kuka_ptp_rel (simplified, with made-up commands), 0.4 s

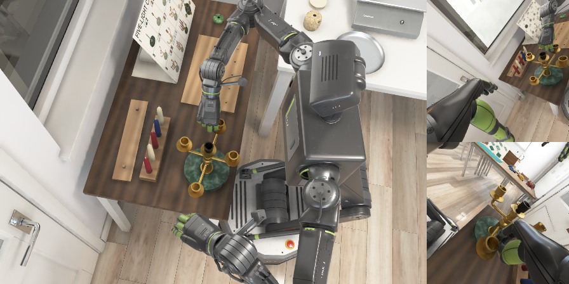R joints 62 59 -72 128 90 -58 -23, 326 -111 144, -2 2 -100, 8 100 2, 0, tips 16 56 117, 24 53 125, 6 48 121, -10 43 56, -22 41 51. L joints 71 79 -27 115 108 -94 1, 361 325 399, 0 0 -100, -76 64 0, 96, tips 15 12 123, 21 -106 124, 4 -106 125, -13 -107 122, -28 -104 102. Torso joints 405. Base. Camera 382 533 1448, -4 -41 -91, -100 -1 5

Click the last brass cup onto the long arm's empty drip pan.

R: PTP_REL {A1 1.12, A2 -1.06, A3 0.54, A4 -0.79, A5 0.85, A6 -1.05, A7 0.47}
R: SET_thumb({thumb_x -1.1, thumb_y -2.9, thumb_z 3.4})
R: SET_index({index_x 0.8, index_y 1.8, index_z 1.7})
R: SET_middle({middle_x 0.3, middle_y 1.4, middle_z 1.9})
L: PTP_REL {A1 -0.04, A2 0.02, A3 -0.01, A4 -0.04, A5 0.01, A6 0.03, A7 -0.06}
